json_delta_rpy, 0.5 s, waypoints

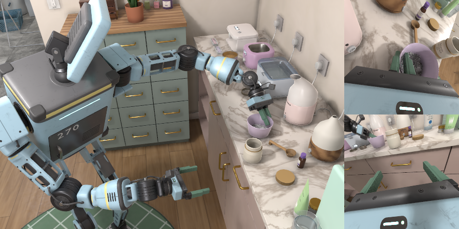R 554 220 859, 42 89 -14, 90 -43 0, 110. L 581 640 902, 73 -27 -63, -18 -96 20, 11. Camera 1103 -377 1792, -60 53 -60, 69 72 -6

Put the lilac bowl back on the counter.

{"right": {"position": {"x": -0.3, "y": -0.3, "z": 0.6}, "rotation": {"roll": 0.0, "pitch": -0.1, "yaw": -0.1}}, "left": {"position": {"x": 1.3, "y": 2.3, "z": -5.9}, "rotation": {"roll": -0.1, "pitch": 0.0, "yaw": 0.1}, "grip": 0.07}}
